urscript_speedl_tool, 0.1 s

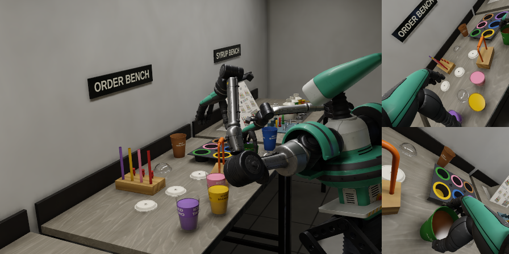R 249 636 1950, 0 100 0, -61 0 79, 78, tips 16 3 125, 21 95 126, 3 96 125, -13 93 121, -27 92 108. L 72 385 1477, 0 100 0, 62 0 -79, 96, tips 15 12 123, 21 -106 124, 4 -106 125, -13 -107 122, -28 -104 102. Base. Camera 751, -1 26 97, 100 5 0

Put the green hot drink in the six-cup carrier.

speedl(in_tool([-0.006, 0.000, -0.049, 0.00, 0.00, 0.00]), a=5) # right
rq_move(89) # right
set_thumb([0.000, 0.000, 0.000]) # right
set_index([0.000, 0.000, 0.000]) # right
set_middle([0.000, 0.000, 0.000]) # right
set_ring([0.000, 0.000, 0.000]) # right
set_little([0.000, 0.000, 0.000]) # right
speedl(in_tool([0.000, 0.000, 0.000, 0.00, 0.00, 0.00]), a=5) # left
rq_move(0) # left
set_thumb([0.000, 0.000, 0.000]) # left
set_index([0.000, 0.000, 0.000]) # left
set_middle([0.000, 0.000, 0.000]) # left
set_ring([0.000, 0.000, 0.000]) # left
set_little([0.000, 0.000, 0.000]) # left
set_base([0.000, 0.000, 0.00])
